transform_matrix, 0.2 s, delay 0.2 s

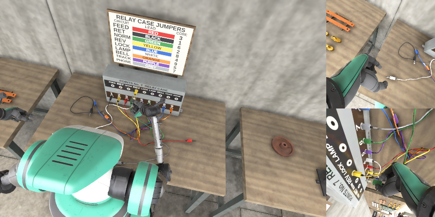R 549 -10 1046, 55 83 -9, -4 -9 -100, 2, tips 16 34 124, 16 57 125, 6 45 63, -10 43 56, -22 42 51. L 311 505 1023, 12 -73 -67, -67 -56 48, 28, tips 15 -17 124, 15 -76 125, 6 -43 74, -10 -40 66, -22 -39 59. Base. Camera -194 -232 2055, 60 3 -80, 19 -98 11
right matrix: 0.834 -0.037 0.550 0.549 -0.551 -0.089 0.830 -0.010 0.019 -0.995 -0.094 1.046; gripper: 0.002; thumb: 0.016 0.034 0.124; index: 0.016 0.057 0.125; middle: 0.006 0.045 0.063; ring: -0.010 0.043 0.056; little: -0.022 0.042 0.051
left matrix: 0.731 -0.671 0.125 0.311 -0.391 -0.561 -0.729 0.505 0.559 0.484 -0.673 1.023; gripper: 0.028; thumb: 0.015 -0.017 0.124; index: 0.015 -0.076 0.125; middle: 0.006 -0.043 0.074; ring: -0.010 -0.040 0.066; little: -0.022 -0.039 0.059
base: 0.000 0.000 0.000

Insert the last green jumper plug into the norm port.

right matrix: 0.769 -0.061 0.637 0.579 -0.632 0.079 0.771 0.037 -0.097 -0.995 0.022 1.037; gripper: 0.000; thumb: 0.019 0.067 0.109; index: 0.023 0.023 0.107
left matrix: 0.731 -0.671 0.125 0.310 -0.391 -0.561 -0.729 0.505 0.560 0.484 -0.673 1.023; gripper: 0.027; middle: 0.006 -0.044 0.074; ring: -0.010 -0.040 0.065; little: -0.022 -0.039 0.060
